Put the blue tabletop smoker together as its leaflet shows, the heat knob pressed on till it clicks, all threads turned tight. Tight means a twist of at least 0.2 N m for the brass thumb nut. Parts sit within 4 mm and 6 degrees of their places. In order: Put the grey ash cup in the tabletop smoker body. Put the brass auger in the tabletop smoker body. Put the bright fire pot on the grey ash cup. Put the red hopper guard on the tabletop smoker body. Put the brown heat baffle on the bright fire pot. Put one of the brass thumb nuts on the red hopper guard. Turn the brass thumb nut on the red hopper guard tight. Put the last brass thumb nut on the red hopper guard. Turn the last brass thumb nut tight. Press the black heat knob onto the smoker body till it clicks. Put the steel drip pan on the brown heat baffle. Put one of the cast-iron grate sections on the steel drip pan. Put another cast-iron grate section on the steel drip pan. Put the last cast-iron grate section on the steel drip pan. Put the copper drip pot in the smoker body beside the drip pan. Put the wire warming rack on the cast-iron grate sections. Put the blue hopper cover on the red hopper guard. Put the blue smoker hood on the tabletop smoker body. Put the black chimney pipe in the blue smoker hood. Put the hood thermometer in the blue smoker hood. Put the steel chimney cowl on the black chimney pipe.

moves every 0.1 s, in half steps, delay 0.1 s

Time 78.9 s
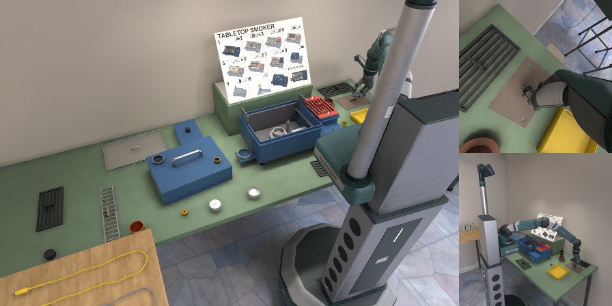C543 R655725595443580482576560524000t547560611i521547621m505541612e642620521

hold
hold
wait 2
R500512500
R500524500
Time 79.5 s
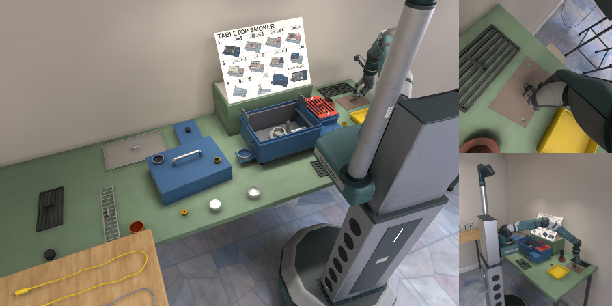C543 R655726595443580482576560524000t547563609i521547621m505541612e642621521

R500532500
R500532500
R500526500
R500518500
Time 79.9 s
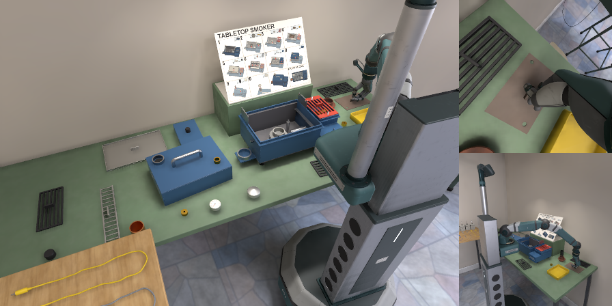C543 R655732594443580481576560524000t547563609i521547621m505541612e642625522

R500510500
R500504500
hold
hold
Rt490500502
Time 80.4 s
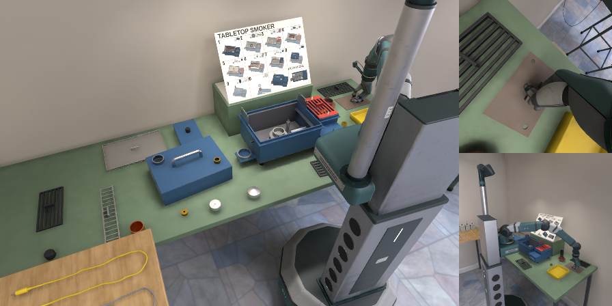C543 R655734595443580482576560524000t547563609i521547621m505541612e642627522

Rt487500503
Rt487500502
Rt484499504i500501501
Rt483500504
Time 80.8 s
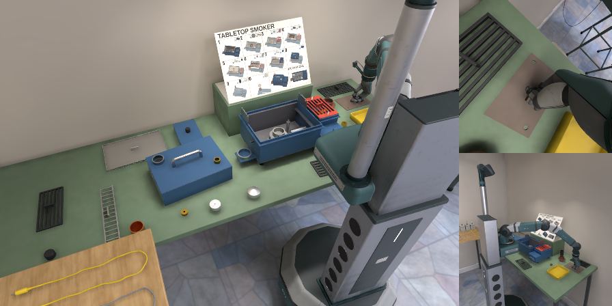C543 R655734595443580482576560524000t540562611i520547621m505541612e642627522

Rt483501503i501502501
hold
hold
Rt486500502
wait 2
R497476497
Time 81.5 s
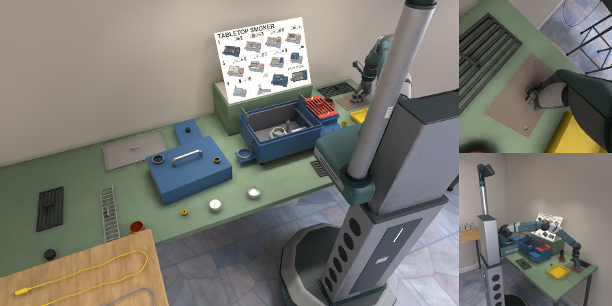C543 R655734595443580482576560524000t539562612i520548622m505541612e642627522

R496450493500502500500
R487424483500504500500
R476416465500508500500
R464420449498510501500
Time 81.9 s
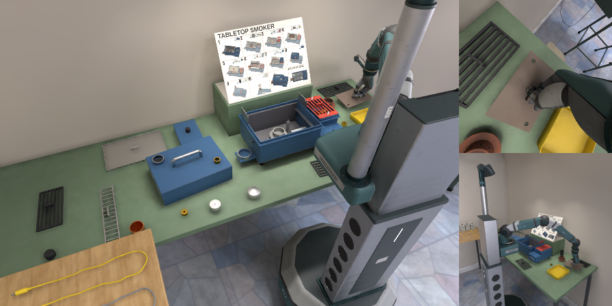C543 R652723592442580483577560523000t538562613i521550622m505541612e641617520

R454428435498512501500
R447436429498514501500
R442440428496514501500
R440442429496514501500
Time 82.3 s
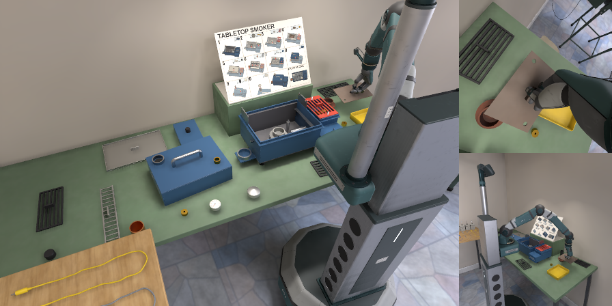C543 R641707576440580489578561513000t538562613i521550622m505541612e634590509

R439444431496512501500
R437446432496510501500
R433446433496510501500
R430450436496508499500
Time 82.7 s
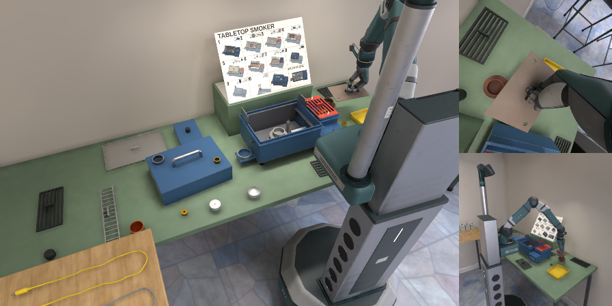C543 R629697563440579492579561506000t538562613i521550622m505541612e628578500

R428454436496506499500
R424460437496504499500
R420464438496504499500
R416468439
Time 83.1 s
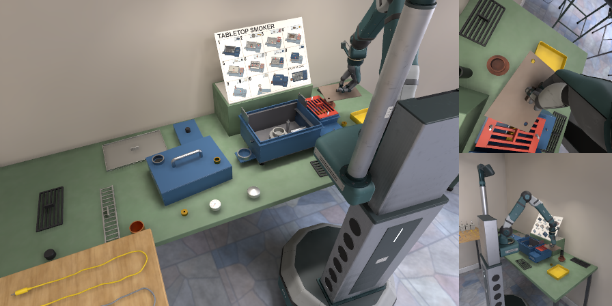C543 R613688549440580493580560501000t538561613i521550623m505541612e620568487

R415472442498498499500
R413478442496496499500
R413484444495494497500
R410490447497492497500
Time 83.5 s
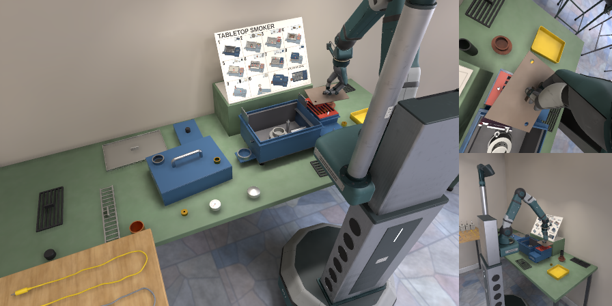C543 R594683536441580491580559500000t538561614i521550623m505541612e613562476

R409496451498492499500
R407500452497490497500
R407502454497488497500
R408504456499488498500
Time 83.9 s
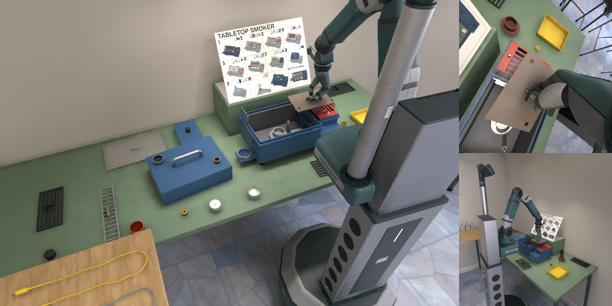C543 R574682525443581485582558504000t538560614i521550623m505541612e606560470

R406504456499488498500
R408512458499488498500
R411524461499488498500
R428546471499492498500
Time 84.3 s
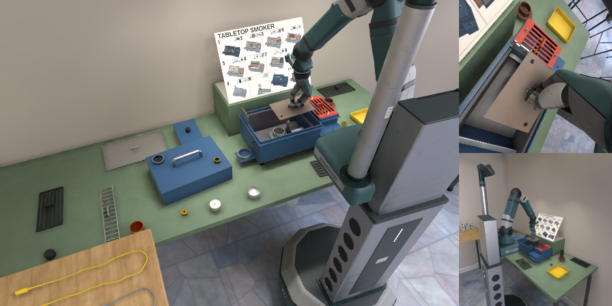C543 R554685514447582481582556511000t538561614i521550623m505541612e598561469

R447566481499494498500
R473572491
R491566496
R500548500
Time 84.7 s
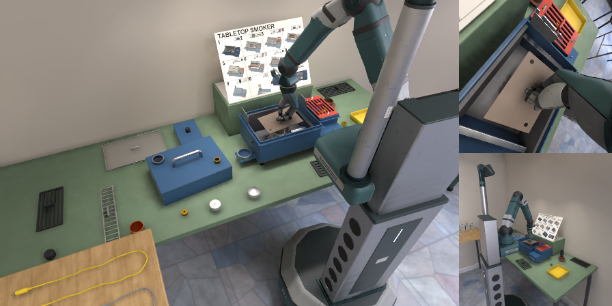C543 R544699510449583478583555514000t538560614i521550623m505541612e586568474

R500532500
R500514500
hold
R500498500
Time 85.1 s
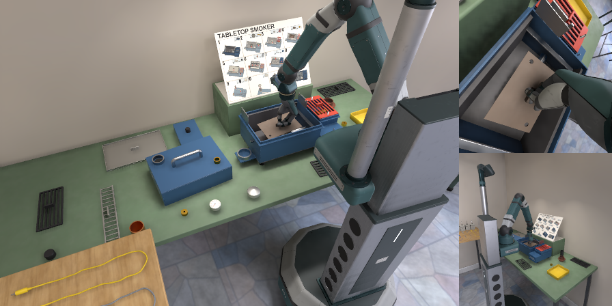C543 R544705510449583478582555514000t538560614i521550623m505541612e582572478

hold
hold
hold
R499500498499502498500
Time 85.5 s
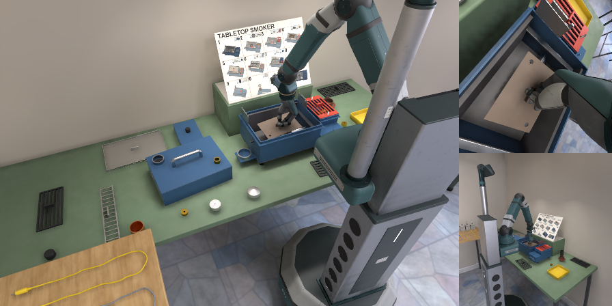C543 R544705510449583478582555514000t538560614i521550623m505541612e582572479

R498504501497504497500
R498516501497504497500
R500528500
R501526498
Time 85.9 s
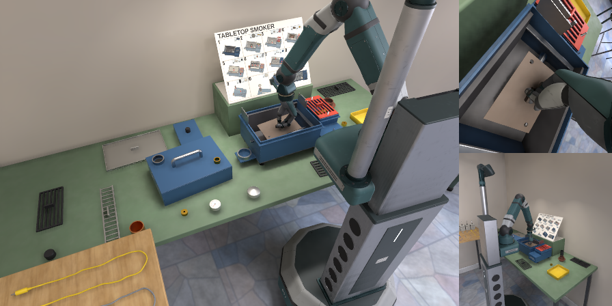C543 R544708510450584478584553511000t538560614i521550623m505541612e581573480

R499518498
R499510498
hold
hold
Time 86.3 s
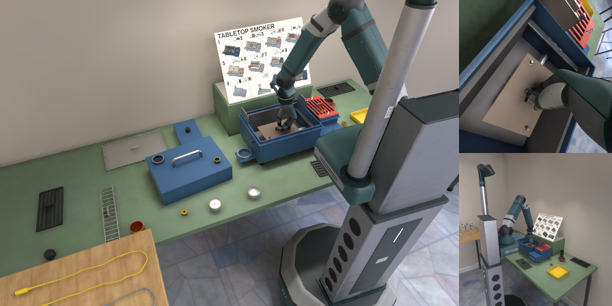C543 R544711510450584478584553511000t538560614i521549622m505541612e579576482

Rt501492504i500498499
Rt511472508
Rt511469508
Rt512468505
R498502501t512493498
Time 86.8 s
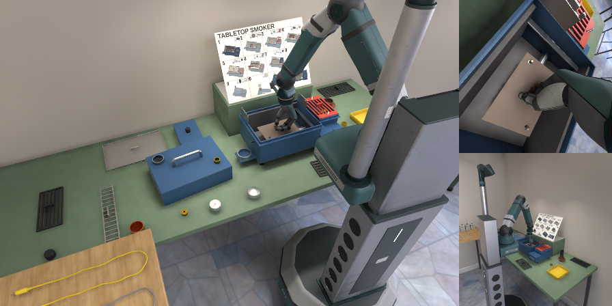C543 R544711510450584478584553511000t546539621i521548621m505541612e579576482

Rt512509494i500498499
Rt507516494
Rt503513496
Rt500507498
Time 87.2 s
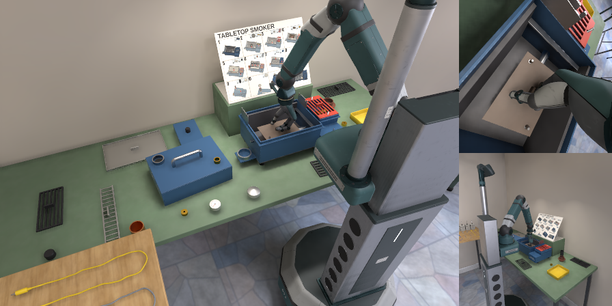C543 R544711510450584478584553511000t560536618i521548621m505541612e578576482

hold
Ri500498499
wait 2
R499500498
R501496496
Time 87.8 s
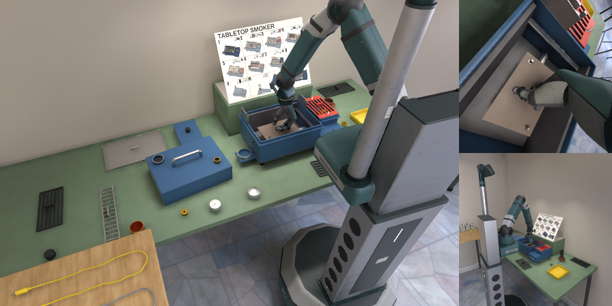C543 R544711510450584478584553511000t560543616i521547621m505541612e579576482

R501478496
R499460498
R501452502t496499502
R500456506t494499503
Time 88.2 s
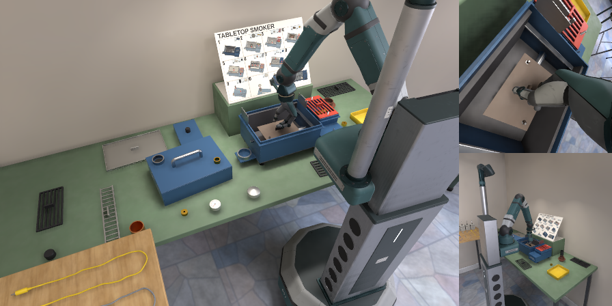C543 R544704510450584478584553511000t559543616i521546620m505541612e582572478

R500472506t493498503
hold
Rt497499501
hold
hold
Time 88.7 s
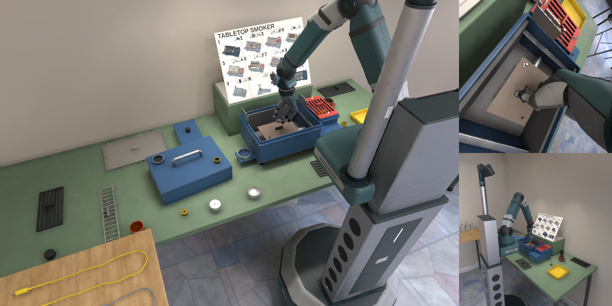C543 R544701510450584478584553511000t552541619i521546620m505541612e584570477

Rt497494502i500508504m500499498
Rt489478506i500527508m500497488
Rt481461506i498545506m500498475
Rt468455502i495547500m501501471
Rt474465498i495535496m501504477
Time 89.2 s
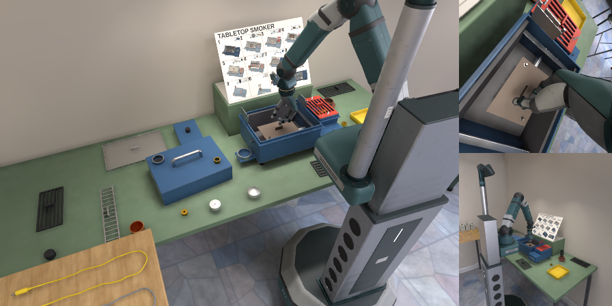C543 R544701510450584478584553511017t542523625i521570628m505538599e584570477

hold
Rt493492498m501502496
Rm501502497
R504498499t498510501i499495501
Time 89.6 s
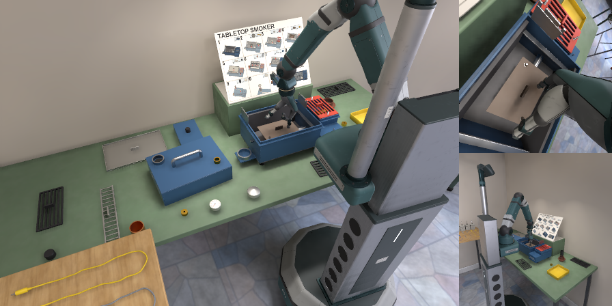C543 R544701510450584478584553511070t517488623i516605624m506542576e584570477

R521484503503494505500t499516501i499489501
R541468508504488509500t500515501i500488501
R561454513507482513500t500512500i500487500
R574448516512478513500t500513500i500487500
